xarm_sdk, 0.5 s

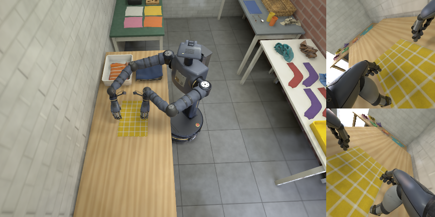R 678 -139 78, -7 6 -100, 48 87 2, 79, tips 15 -1 124, 21 94 126, 4 93 125, -13 94 122, -27 93 108. L 514 -16 78, 6 -5 -100, -71 -71 -1, 79, tips 15 0 124, 21 -93 125, 4 -93 125, -13 -95 122, -28 -95 107. Base. Camera 842 727 1423, -31 -43 -85, -80 60 -1
right.set_servo_cartesian([678.2, -139.1, 78.1, 179.1, -5.0, 151.1])
right.set_gripper_position(701)
right.move_thumb(14.6, -0.7, 124.2)
right.move_index(21.1, 93.6, 125.6)
right.move_middle(4.2, 93.4, 125.1)
right.move_ring(-12.8, 93.9, 121.9)
right.move_little(-27.4, 93.2, 107.7)
left.set_servo_cartesian([514.0, -15.8, 78.2, -179.5, -4.5, -45.1])
left.set_gripper_position(695)
left.move_thumb(15.0, 0.1, 124.3)
left.move_index(20.9, -93.4, 125.1)
left.move_middle(4.1, -93.4, 125.0)
left.move_ring(-12.7, -94.6, 121.8)
left.move_little(-27.7, -95.1, 107.0)
base.move(0.0, 0.0, 0.0)

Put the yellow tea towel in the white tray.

right.set_servo_cartesian([677.0, -138.2, 59.5, 179.1, -5.0, 151.1])
right.move_thumb(14.7, -0.6, 124.3)
right.move_index(21.0, 93.5, 125.5)
right.move_middle(4.2, 93.6, 125.1)
right.move_ring(-12.8, 94.1, 121.9)
right.move_little(-27.9, 95.4, 107.0)
left.set_servo_cartesian([514.2, -14.9, 59.9, -179.2, -5.0, -45.1])
left.set_gripper_position(694)
left.move_thumb(15.4, -0.2, 124.2)
left.move_index(20.9, -93.6, 125.0)
left.move_middle(4.1, -93.6, 125.0)
left.move_ring(-12.7, -93.9, 121.6)
left.move_little(-27.7, -95.3, 106.9)
